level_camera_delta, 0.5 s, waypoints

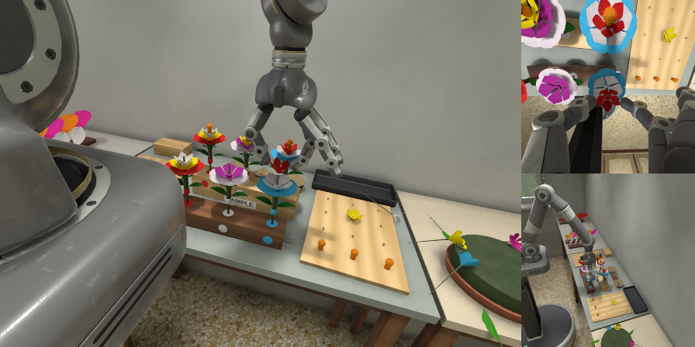R 59 224 474, 4 100 -1, 95 -4 -30, 41, tips 0 -33 176, 30 115 164, 0 31 178, -30 115 164. Base. Camera 451, 4 49 87, 100 -8 0

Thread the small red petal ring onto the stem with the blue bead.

R500519502500500498485t500501499i500501500m500497499r500501500 B500500500
